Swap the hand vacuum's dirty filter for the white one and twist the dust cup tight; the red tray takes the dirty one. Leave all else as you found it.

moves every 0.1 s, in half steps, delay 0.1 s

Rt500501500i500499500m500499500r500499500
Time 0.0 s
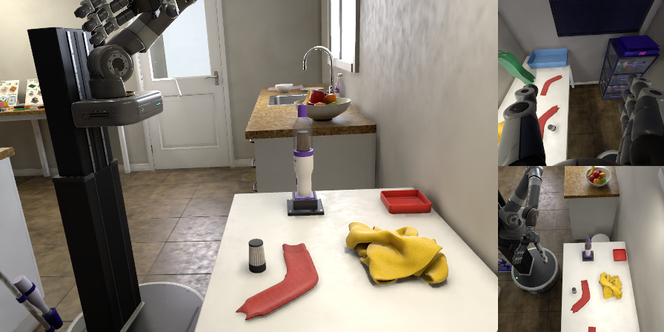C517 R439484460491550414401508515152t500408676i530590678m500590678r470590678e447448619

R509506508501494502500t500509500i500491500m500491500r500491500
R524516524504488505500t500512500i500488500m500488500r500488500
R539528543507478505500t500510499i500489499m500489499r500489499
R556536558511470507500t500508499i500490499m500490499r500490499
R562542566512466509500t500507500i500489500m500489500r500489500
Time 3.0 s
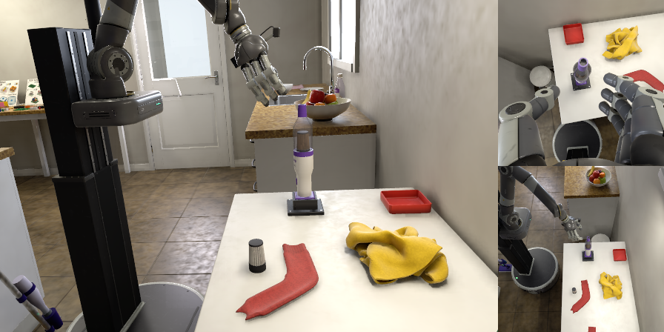C517 R517535536548586486472500404076t500449676i530548678m500548678r470548678e416418592

R543522487506510518500
R562538485512514529500e617564525
R566548484516518536500e625574491
R555560480518522542500e624580461
R548570483519522541500e614584441
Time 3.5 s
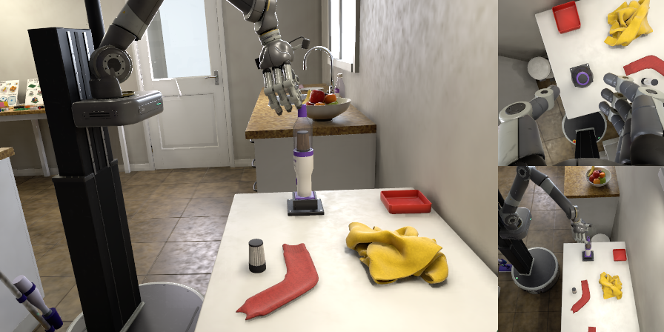C517 R529544533524597491460501409076t500449676i530548678m500548678r470548678e440431596

R533574490516518533500e593580447
R516570495511514524500
R504558499506508511500
R501546502t500503500i500497500m500497500r500497500
R500524500t500512500i500488500m500488500r500488500
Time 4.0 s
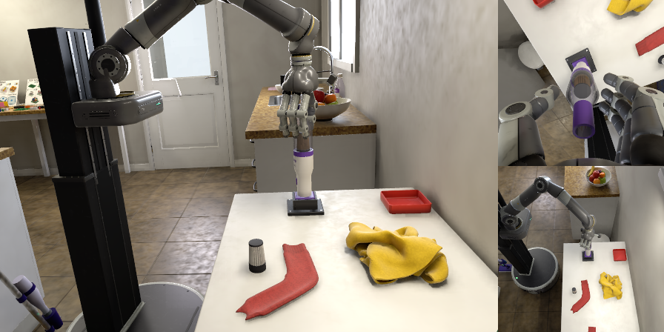C517 R535563531500600500447500415076t500449676i530548678m500548678r470548678e463452585

R500506500500498500500t500512500i500488500m500488500r500488500
Rt500512500i500488500m500488500r500488500
Rt500512500i500488500m500501500r500488500
Rt500504500i500488500r500488500
Rt500498500i500488500r500488500
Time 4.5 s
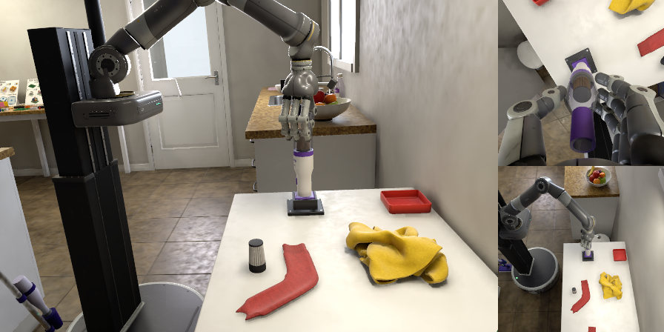C517 R535565531500600500448500415054t500463676i530531678m500541679r470531678e464453585

Rt500508498i500499499m500491499r500499499
Rt500520494i500496497m500487497r500497497
Rt500530490i500492496m500484497r500493496
Rt500526491m500483497r500491497
Rt500526491i500489497m500480496r500489497
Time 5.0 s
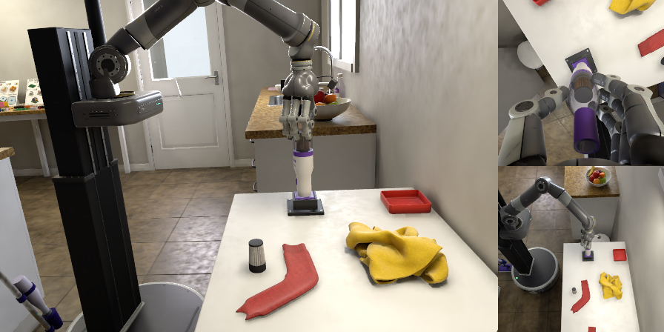C517 R535565531500600500448500415051t500467675i530527677m500541678r470526677e464453585

Rm500479496
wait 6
R499496498502478499500
R497496500502452499500
R497496500500430500500
R497496500500414500500
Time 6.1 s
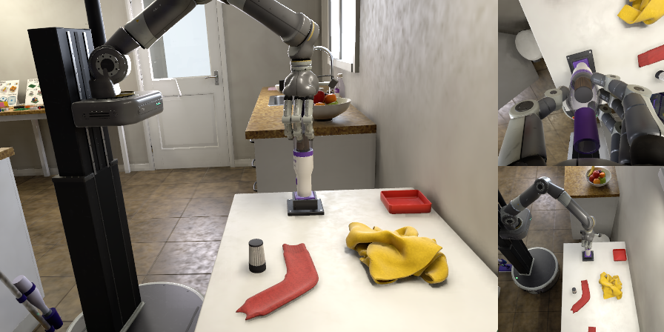C517 R535565531500600500470500405051t500467675i530526677m500541678r470525677e463451583

R499496498502406499500
R499496498502404499500
R497496500500404500500
R498496501500406500500
R500496500501406502500
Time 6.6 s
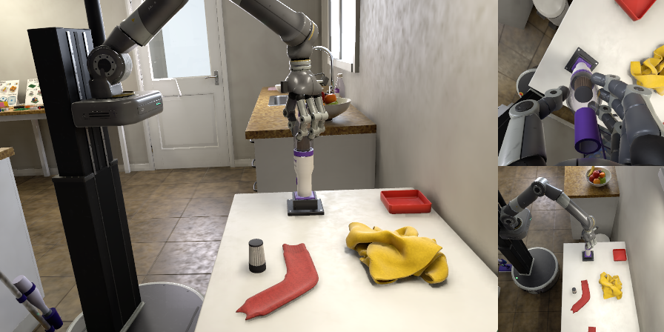C517 R534565531500600500557500418051t500467675i530526677m500541678r470525677e460446574

R499496498501406502500
R498496497500406500500
R499496498502406499500
R499496498501406502500
R500496497501406502500
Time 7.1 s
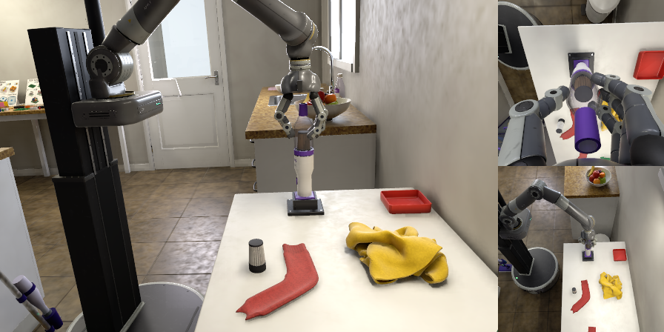C517 R534564531500600500600500494051t500467675i530526677m500541678r470525677e456444565

R500496500500404500500e491498476
R500496500500404500500r500491497
R500496500500406500500
R502496499500408500500
R502496499500418500500
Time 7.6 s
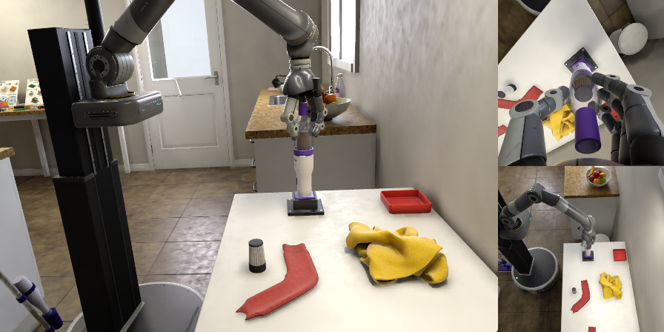C517 R534564530500600500565500576051t500467675i530526677m500541678r470525677e454443557

R502494499500434500500
R500486500500462500500
R498480501
R498478501
R498480501
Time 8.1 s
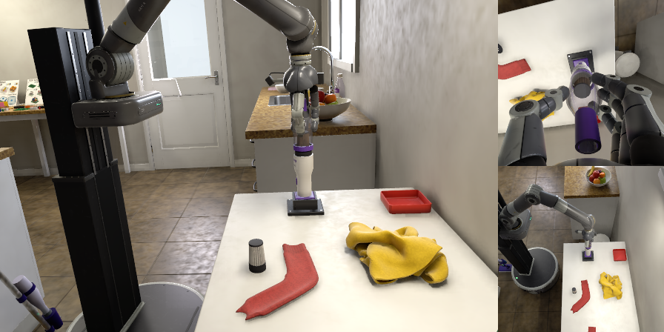C517 R534560530500600500530500595051t500467675i530526677m500541678r470525677e452442553

R500488500501500502500
hold
hold
hold
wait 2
R500502500
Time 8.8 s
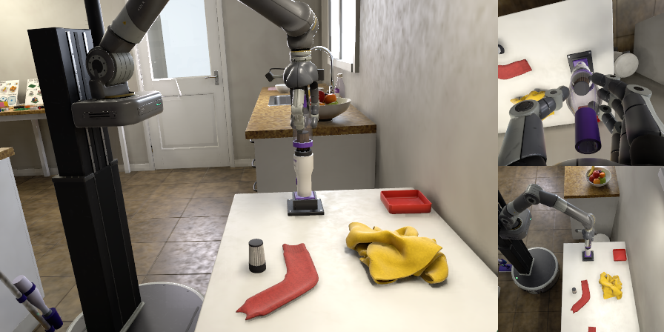C517 R534558530500600500530500595051t500467675i530526677m500541678r470525677e451441553

hold
hold
hold
R499476498500516500500i500490497m500478495r500491498
R497450500500534500500
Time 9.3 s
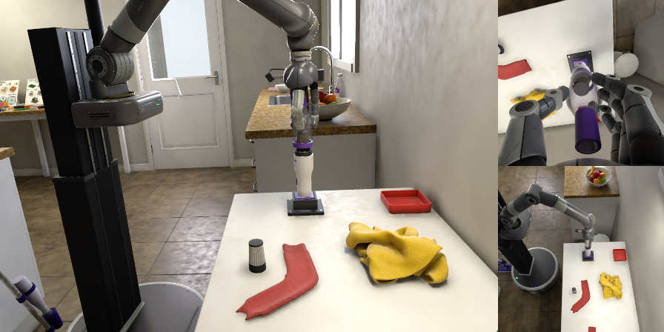C517 R534558530500600500532500595051t500467675i530526677m500541678r470525677e451441553

R486430501499546498500
R468432505499554498500
R435460505500558500500
R408496506501560502500
R404522507500562500500
